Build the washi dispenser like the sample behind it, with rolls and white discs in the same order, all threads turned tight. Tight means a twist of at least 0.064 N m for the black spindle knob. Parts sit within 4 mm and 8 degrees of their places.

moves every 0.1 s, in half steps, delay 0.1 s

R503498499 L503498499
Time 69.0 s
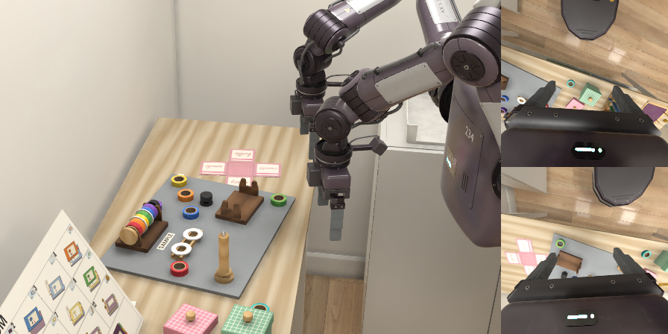C530 R533732673500600500511500401110e595640707 L537723582500600500511500401110e583612530

R503492499 L503494499
R503480499e496482498 L504480497e496484503
R504464497e496464500 L504464497e497466501
R504452497e496454498 L504452497e499458502
R504448497e499456497 L504450497e502458501
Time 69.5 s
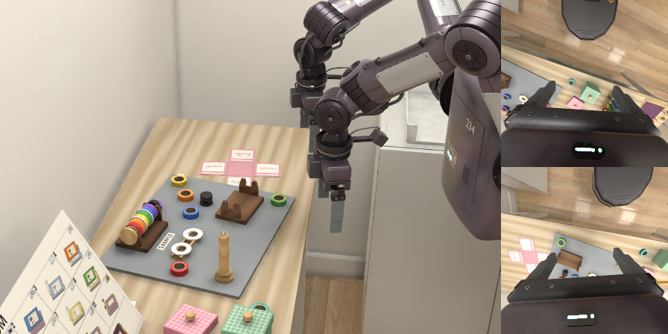C530 R533726673500600500511500401110e596636707 L537717582500600500511500401110e583608530

R503452499e498458499 L501454498e499460502
R503458499e496460500 L501460498e496462504
R503466499e493462501 L503466499e493464505
R501480498e491470500 L503478499e490472506
R504492497
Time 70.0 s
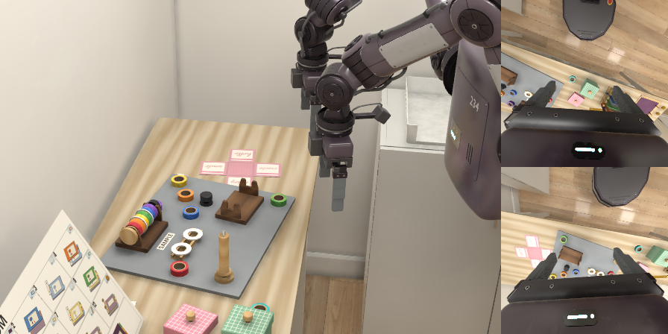C530 R533715673500600500511500401110e596624707 L537706582500600500511500401110e583597530

R504498497
hold
hold
L504498497
B501498500
B503491499
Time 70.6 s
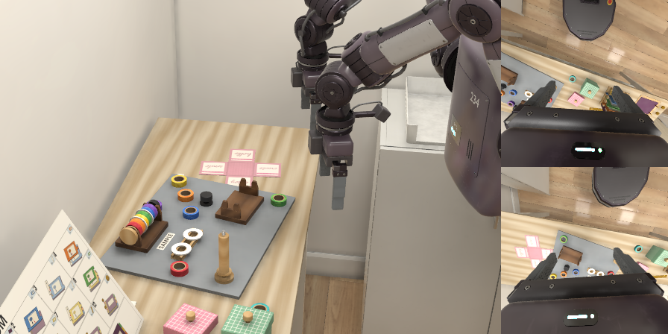C530 R533715673500600500511500401110e595623707 L537706582500600500511500401110e583595530

B506482498
B509473497
B512465495
B514458494
B516453494
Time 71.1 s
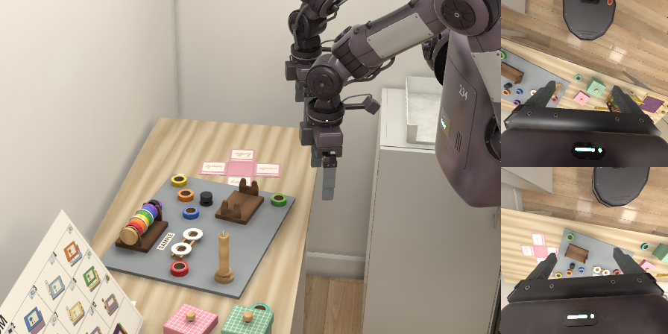C530 R529715684500600500510500401110e591623718 L532706593500600500510500401110e577595541

B517449494
B518447494
B517448494
B517450494
B516453494
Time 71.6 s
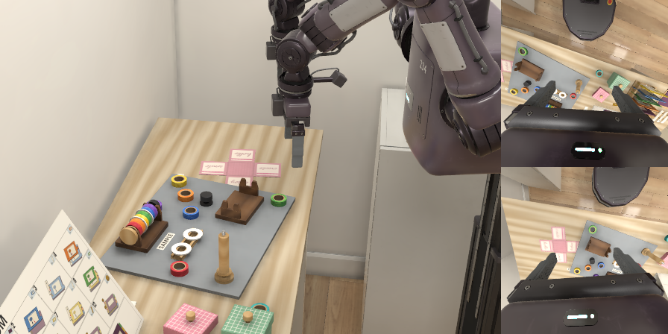C530 R519715714500600500508500400110e582623746 L519706623500600500508500400110e564595569

B514458495
B512465496
B509472496
B506480497
B503490499
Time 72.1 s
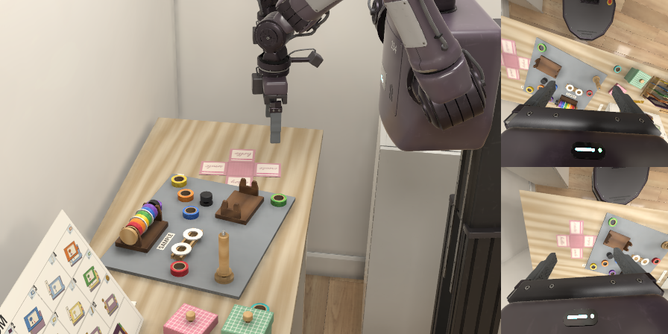C530 R511715737500600500506500400110e576623767 L510706646500600500506500400110e554595590

hold
hold
hold
hold
hold
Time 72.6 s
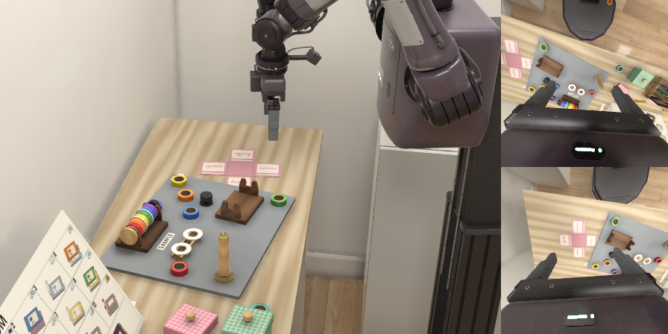C530 R511715738500600500506500400110e575623770 L510706647500600500506500400110e553595593

hold
hold
hold
hold
R504498497 L500500491503488504460
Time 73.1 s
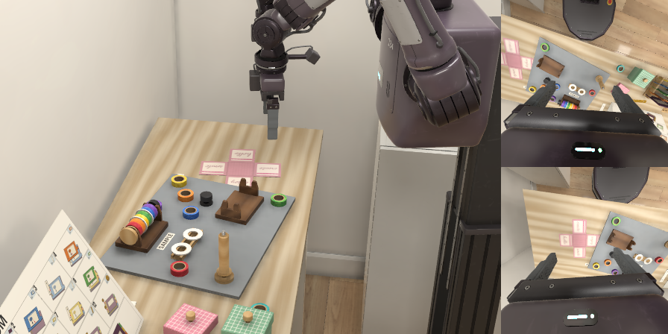C530 R511715739500600500506500400110e575623770 L510706648500600500506500400110e553595593

L497502483505472507460e488508471
L494506468507452513460e475518438
L490512448510436516500e473528417
L486518430514428516460e476538402
L484524420519426516472e484544395
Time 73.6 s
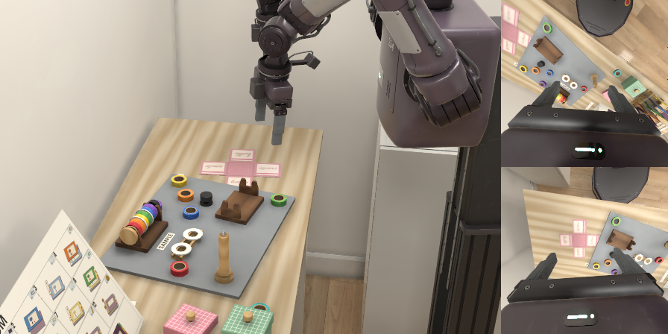C530 R511715739500600500506500400110e575623770 L508708642491600504539507408086e549599581

L484526416521428515500e491556390
L484528413522430514500e500568386
L483530410526430511500e510594375
L482532408529430510500e524622369
L481534405531430509500e546640373
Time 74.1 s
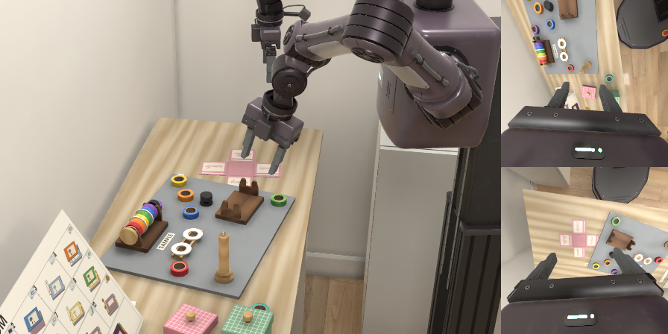C530 R511715739500600500506500400110e575623770 L502715619473595512585530457058e549617548

L482534403533432510500e575634392
L483536402536432509500e602624413
L482536403538434508500e617610438
L482536403542436506500
L481536405545436505500
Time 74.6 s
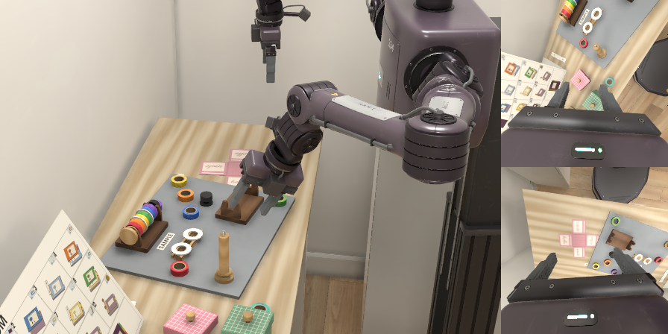C530 R511715739500600500506500400110e575623770 L497725592455587519588539528058e572652521

L482538408546438503500
L482538412547442504500
L484540420547446504500
L488538431544452502500e542506506
L490530453533466501500e517494502
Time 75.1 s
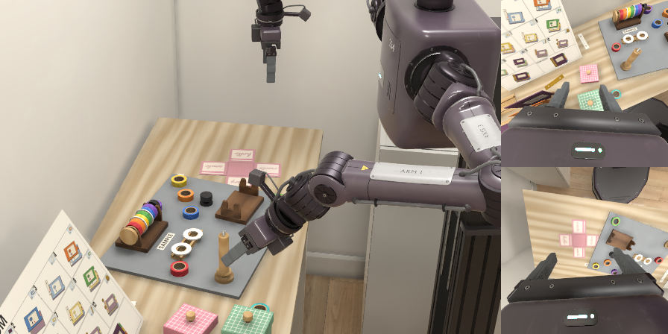C530 R511715739500600500506500400110e575623770 L492736568440576526554515583058e600667519

L496520473520480501500e504494500
L498508490
hold
hold
L502498501
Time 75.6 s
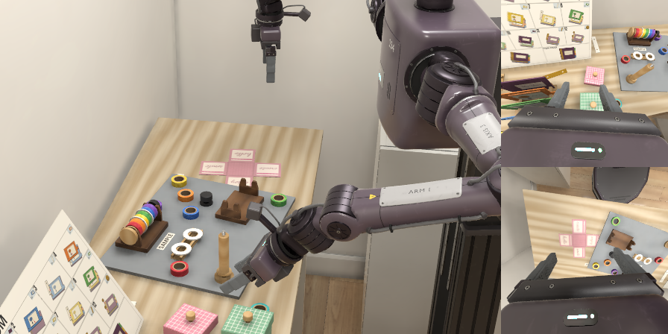C530 R511715739500600500506500400110e575623770 L490741560435571527538500592058e603666519

hold
hold
R499500502499496502500
R495502502496492503500
R492504503496490504500e501518512
R489508504495488506500
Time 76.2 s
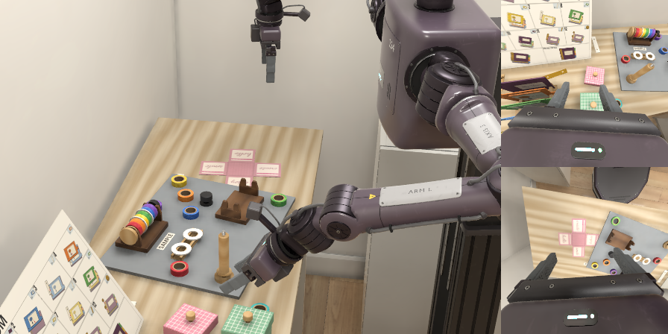C530 R510715739499600499509499400110e575623770 L490741560435571527539500592058e603666519

R484510505494484508500e505528516
R480510503492478512500e507536517
R479514503492476512500e506540519
R477516502491472513500e504542518
R473520500492468516500e502552519
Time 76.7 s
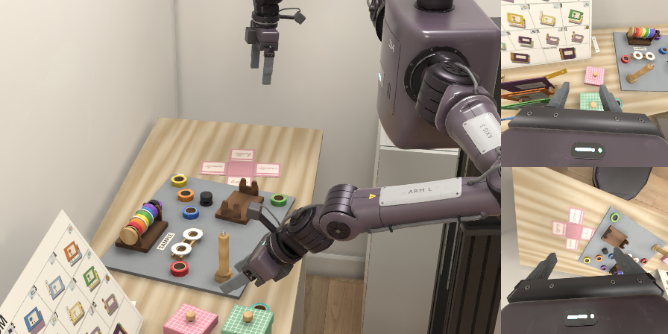C530 R505718739492599491526494404110e577632775 L490741561435571527539500592058e603666519

R470524498492466516500e499560520
R468528493494464517500e494564517
R465530489495460520500e493568514
R463532481495456522500e487570509
R460536473497452523500e482578509
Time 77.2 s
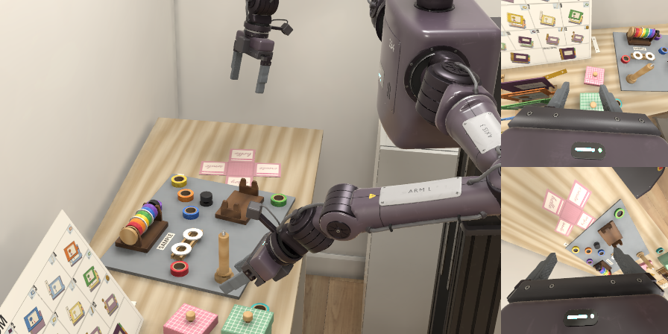C530 R496725738482596479558494419110e577648779 L490741561435571527539500592058e603666519

R459538466501450525500e477582502
R458538459503448526500e472580497
R456538449504444527500e461578489
R454536436506442528500e453574483
R455536426508440529500
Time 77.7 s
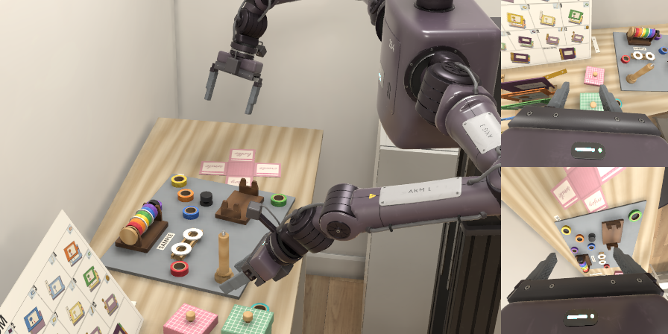C530 R483736728473591468589511456110e570669779 L490741561435571527539500592058e603666519

R454534418510438530500
R456530410513434531500e440562463
R459524403514434534500e439552458
R462518398516434535500e436542454
R467514393519432534500
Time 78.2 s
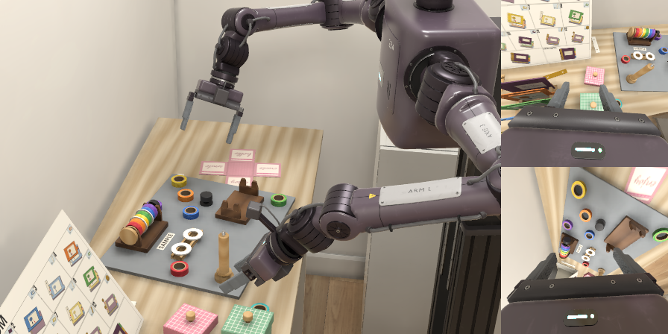C530 R470745704470586459591539515110e555687770 L490741561435571527539500592058e603666519

R469508392522432536500
R472504392522432536500
R476500392522434536500
R482496394525436535500
R487492402525438535500
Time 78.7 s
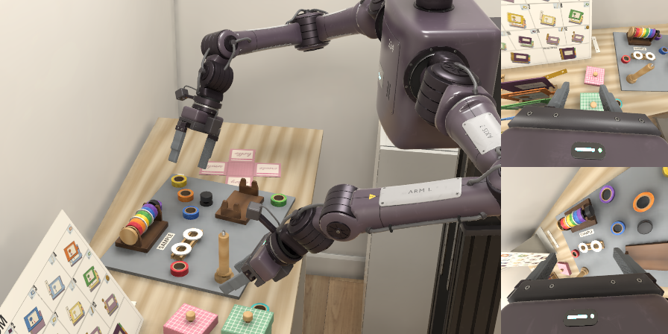C530 R461748674469585457546553571110e537694755 L490741560435571527539500592058e603666519

R489488407525440535500
R492486413526442533500
R496484419526446533500e459494439
R499484428525450531500e466494443
R499484435522454527500e469490446
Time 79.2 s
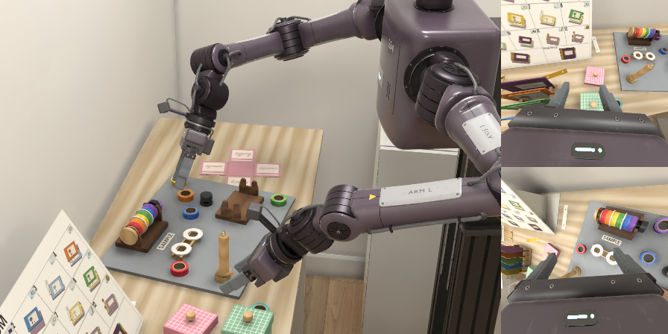C530 R458745646466585460477534591110e521693735 L490741560435571527539500592058e603666519

R500484442521460524500
R502486452520464523500
R502486461517470520500
R503488468514476516500
R504490475512480513500
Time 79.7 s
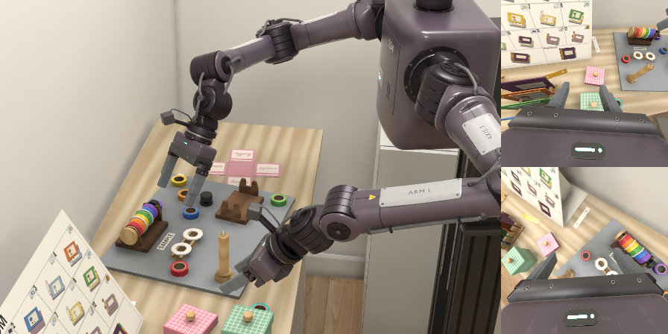C530 R458742633461585463444510582110e516689726 L490741560435571527539500592058e603666519

R502492483508484511500e495500479
R503496490504492506500e498504486
R504498497501496503500
hold
hold
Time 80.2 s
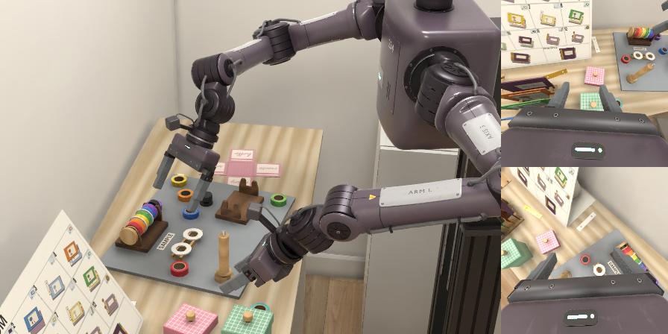C530 R458741628459584464434500575110e515688722 L490741560435571527539500592058e603666519

hold
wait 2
R504496504
hold
hold
R502502501500500500460
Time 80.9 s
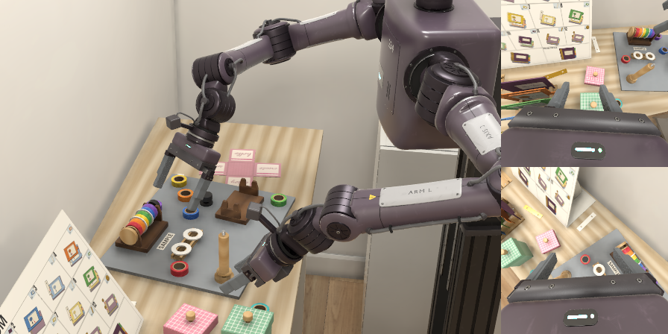C530 R458740628459584464434500575110e515688723 L490741560435571527539500592058e603666519

R502514501500500500460
R504532502500500500460
R504560502
R502582501500500500461
R503594499
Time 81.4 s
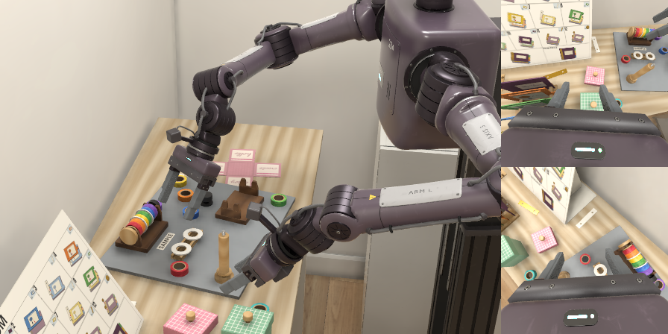C530 R458750628459584464434500575073e516691723 L490741560435571527539500592058e603666519

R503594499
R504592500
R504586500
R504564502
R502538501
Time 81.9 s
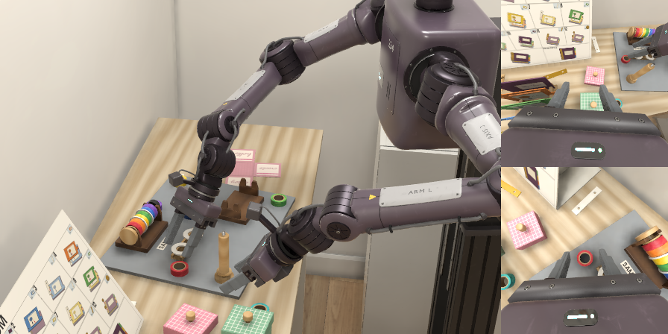C530 R458776627459584464434500575056e520699720 L490741560435571527539500592058e603666519

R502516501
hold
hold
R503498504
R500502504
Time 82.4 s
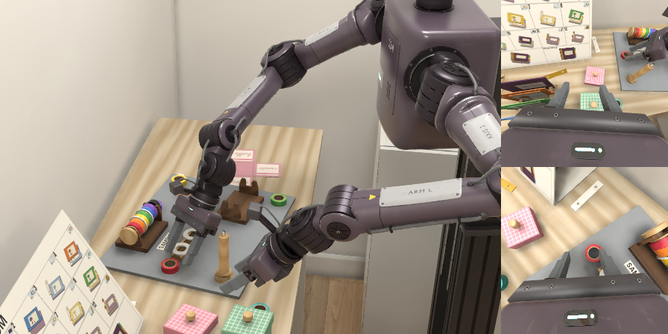C530 R458779627459584464434500575056e520701719 L490741560435571527539500592058e603666519

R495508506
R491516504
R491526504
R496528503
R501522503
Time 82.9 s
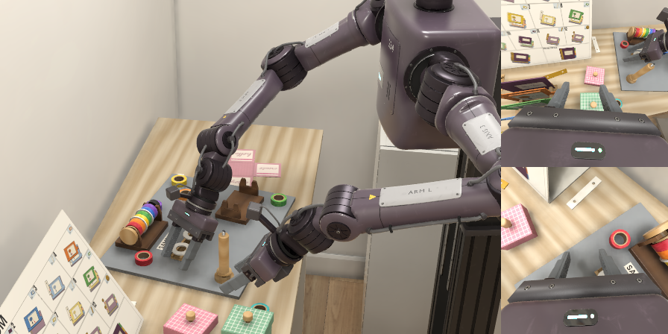C530 R456784628459584464434500575056e521702717 L490741560435571527539500592058e603666519

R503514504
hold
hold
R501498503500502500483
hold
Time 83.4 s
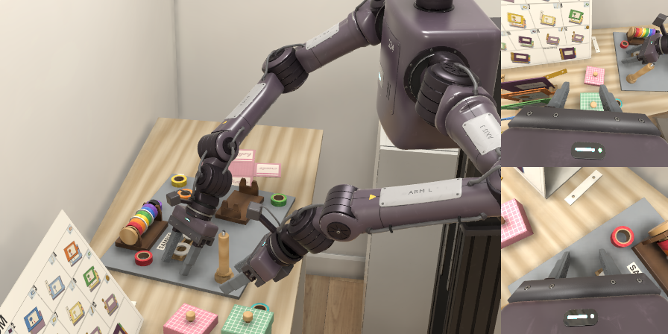C530 R456787628459584464434500575056e521703716 L490741560435571527539500592058e603666519

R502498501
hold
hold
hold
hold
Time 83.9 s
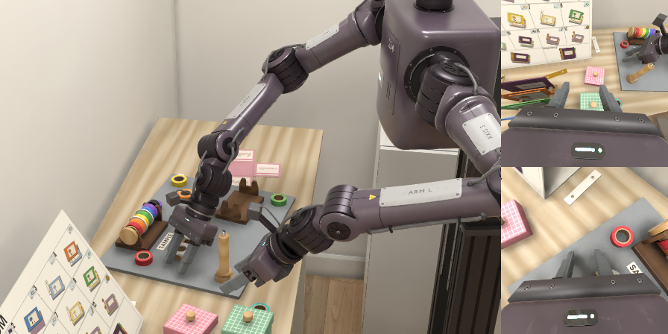C530 R456787628459584465434500575039e521703716 L490741560435571527539500592058e603666519

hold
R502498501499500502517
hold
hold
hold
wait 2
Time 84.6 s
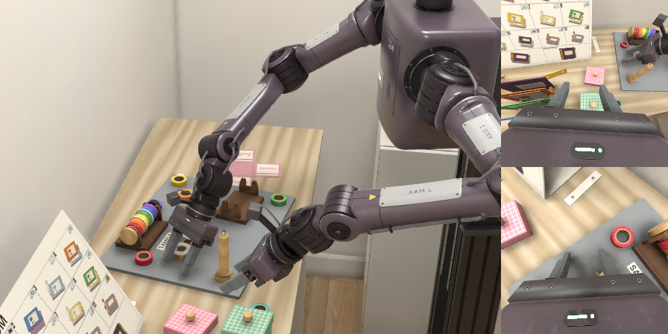C530 R456787628459584464434500575056e521703716 L490741560435571527539500592058e603666519

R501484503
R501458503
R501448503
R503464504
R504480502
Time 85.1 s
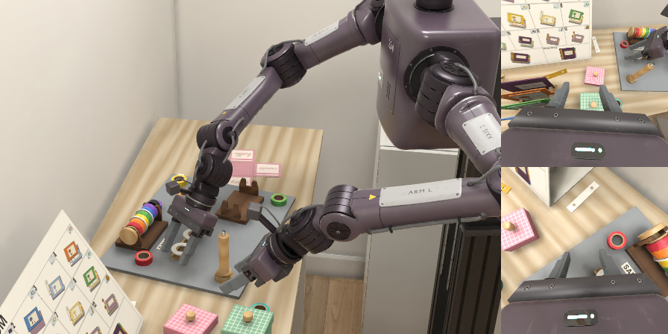C530 R456779628458584464434500575056e520701718 L490741560435571527539500592058e603666519

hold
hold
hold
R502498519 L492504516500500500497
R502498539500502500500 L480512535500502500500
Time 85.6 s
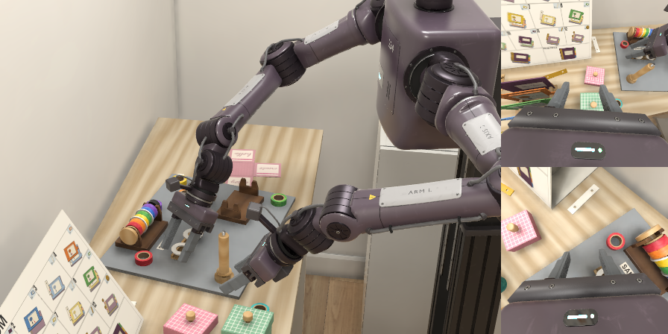C530 R456777628459584464434500575056e520700719 L490742561435571527538500592058e603666519

R500500570498508499500 L464524558499508497500
R500502592498514499500 L453532575497512496500
R501502604500518500500 L448536586497514496500
R504500607500522500500 L448536586496518494500
R504498607500522500500 L449536584496520494500
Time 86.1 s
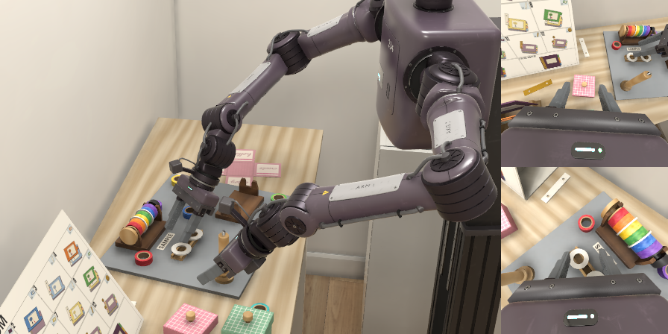C530 R456778650455584469444500583056e525699734 L477750579440573532548500588055e579662519

R502498606500522500500 L450536585496520496500
R502502606500524500500 L449536586496520496500
R502502606500524500500 L448536586496520496500
R502502606500522500500 L446536585496520496500
R502502606500522500500 L449538584496520496500
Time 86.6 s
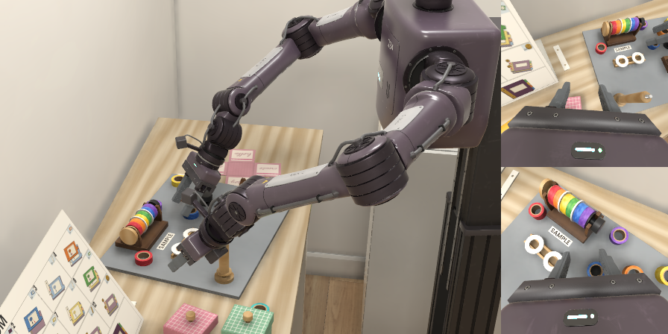C530 R456778680449584480463500593056e534696751 L462761602451578540564500577055e548664531

R502504602500522500500 L449536582496520496500
R504506594500520500500 L450536580496522496500
R502506571500514500500 L449538579494522495500
R502504546502508501500 L449540579494520495500
R501502521502504501500 L449538578495518497500
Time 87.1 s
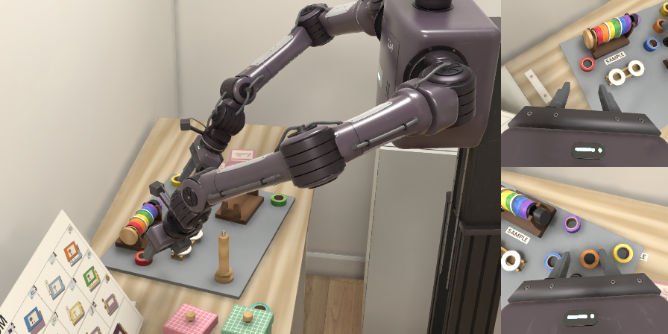C530 R457780703447584488479500598056e544691762 L447772625464582545578500563055e526671554

L453538570495518497500
L468528551496512498500
R504498497500500500500 L480514530
L491506509499500502500
L500500500
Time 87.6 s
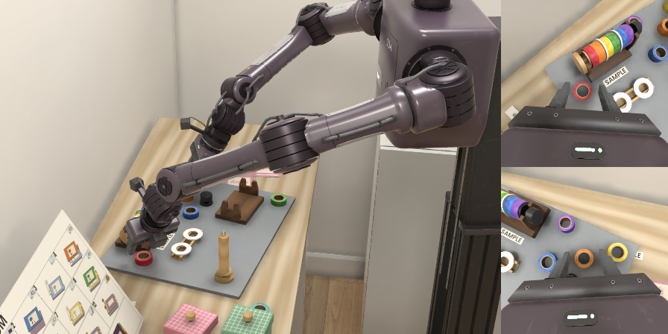C530 R456780705447584489480500598056e544691763 L438780640471584546584499554055e518680579

hold
hold
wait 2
R502496496 L504498496
hold
L504496496
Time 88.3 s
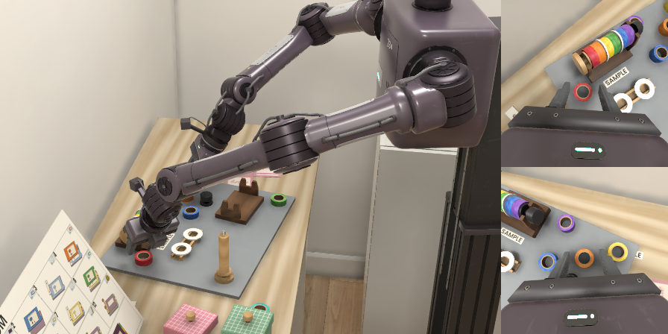C530 R457780705447584489480500598056e544691763 L438780640471584546584500554055e518680580

R502498496
hold
hold
L503504499
L504512497
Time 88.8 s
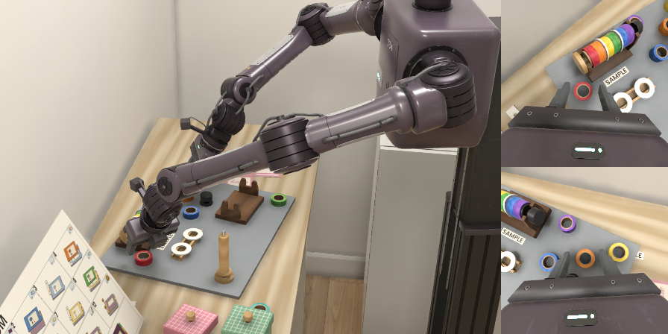C530 R456780705447584489480500598056e544691763 L438780639471584546584500554055e518680580

L502520496
L500524496
L504522497
L502514496
L504506497
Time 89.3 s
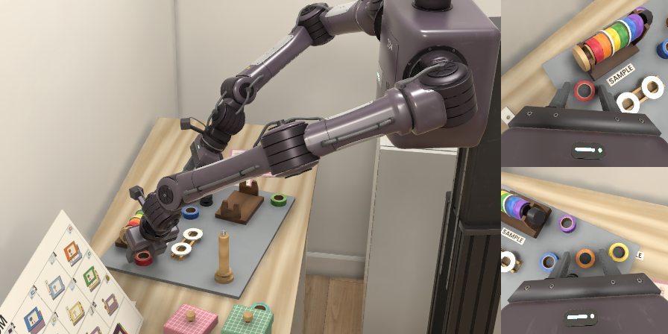C530 R456780705447584489480500598056e544691763 L437785639471584546584500554055e519684583

L503500499
L503498499500500500484
hold
hold
hold
